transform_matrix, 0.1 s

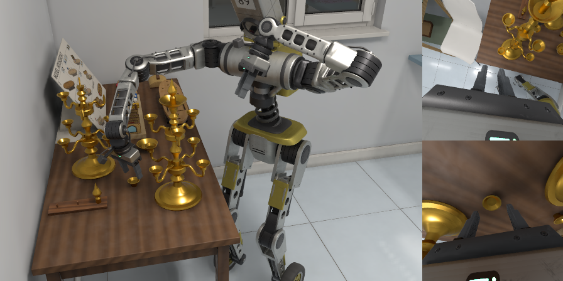R 474 -282 840, -26 0 -97, 0 -100 0, 61. L 337 97 1208, 44 -19 -88, -63 -77 -15, 24. Base. Camera 1382 758 1743, -70 -52 -50, -59 81 -1
right matrix: 0.966 0.002 -0.257 0.474 0.002 -1.000 0.000 -0.282 -0.257 -0.001 -0.966 0.840; gripper: 0.061
left matrix: 0.643 -0.626 0.441 0.337 -0.613 -0.766 -0.193 0.097 0.459 -0.146 -0.876 1.208; gripper: 0.024
base: 0.000 0.000 0.000

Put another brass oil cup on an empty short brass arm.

right matrix: 0.967 0.002 -0.256 0.474 0.002 -1.000 0.000 -0.282 -0.256 -0.001 -0.967 0.818
left matrix: 0.643 -0.626 0.441 0.338 -0.613 -0.766 -0.193 0.096 0.459 -0.146 -0.877 1.208
